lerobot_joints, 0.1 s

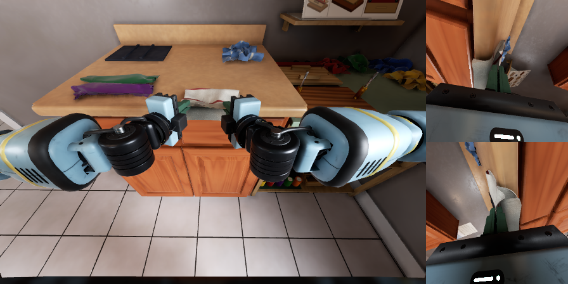R joints 126 32 -96 129 8 -80 6, 573 -40 923, 94 27 -21, -21 -1 -98, 2. L joints 118 42 -87 131 6 -71 -3, 583 79 922, 93 -32 -20, 20 -1 98, 2. Torso joints 259. Base. Head 0 49. Camera 236 0 1156, 66 0 -75, 0 -100 0
{"right_j1.pos": 126.2, "right_j2.pos": 32.3, "right_j3.pos": -95.8, "right_j4.pos": 129.2, "right_j5.pos": 7.9, "right_j6.pos": -80.1, "right_j7.pos": 5.7, "right_grip.pos": 2, "left_j1.pos": 117.6, "left_j2.pos": 41.8, "left_j3.pos": -87.5, "left_j4.pos": 130.9, "left_j5.pos": 5.8, "left_j6.pos": -70.6, "left_j7.pos": -2.9, "left_grip.pos": 2, "t1.pos": 258.8, "forward.pos": 0.0, "left.pos": 0.0, "turn_left.pos": 0.0, "pan.pos": 0.0, "tilt.pos": 48.6}

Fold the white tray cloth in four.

{"right_j1.pos": 125.9, "right_j2.pos": 32.4, "right_j3.pos": -96.0, "right_j4.pos": 129.4, "right_j5.pos": 7.4, "right_j6.pos": -80.2, "right_j7.pos": 5.7, "right_grip.pos": 1, "left_j1.pos": 117.3, "left_j2.pos": 41.8, "left_j3.pos": -87.6, "left_j4.pos": 131.0, "left_j5.pos": 5.4, "left_j6.pos": -70.7, "left_j7.pos": -2.8, "left_grip.pos": 0, "t1.pos": 258.8, "forward.pos": 0.0, "left.pos": 0.0, "turn_left.pos": 0.0, "pan.pos": 0.2, "tilt.pos": 48.6}
